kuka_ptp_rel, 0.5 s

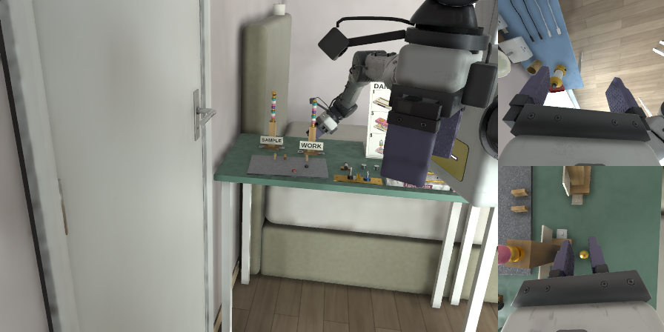R joints 40 91 -132 43 57 62 -122, 145 -880 58, 71 -4 -70, -6 -100 0, 27. L joints 10 116 11 118 -59 93 -10, 342 431 451, 6 0 -100, -63 -78 -4, 94. Torso joints 542. Camera 544 833 598, -8 -93 -36, -100 8 2

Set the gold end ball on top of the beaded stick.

R: PTP_REL {A1 -17.37, A2 -6.25, A3 8.67, A4 -6.95, A5 8.77, A6 3.34, A7 0.01}
L: PTP_REL {A1 -0.02, A2 -0.01, A3 0.01, A4 0.07, A5 0.02, A6 -0.06, A7 0.07}
